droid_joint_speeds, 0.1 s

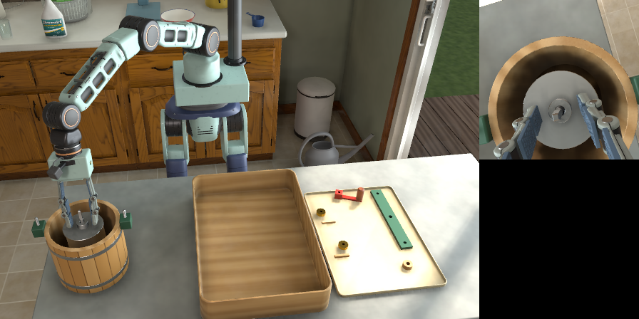R joints 34 61 1 48 9 59 -37, 665 -369 192, 27 1 -96, 0 -100 -1, 52. Torso joints 439. Base. Camera 1631 -83 1092, -79 11 -61, 14 99 0

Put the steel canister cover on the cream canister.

[-0.01, -0.18, -0.01, -0.17, -0.02, 0.34, 0.07, 0.63, 0.001, 0.000, 0.000, 0.00]
